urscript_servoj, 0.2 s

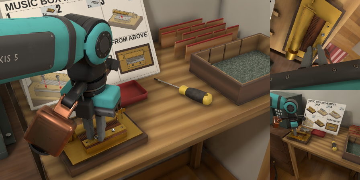R joints -9 0 108 0 72 166, 638 112 67, 0 -1 -100, 39 -92 1, 15. Camera 305 -272 524, 64 52 -56, 62 -78 -2
servoj([-0.1606, -0.0006, 1.8779, 0.0078, 1.2556, 2.9026])
rq_move(221)

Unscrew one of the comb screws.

servoj([-0.1579, 0.0009, 1.8755, 0.0118, 1.2613, 2.4973])
rq_move(255)
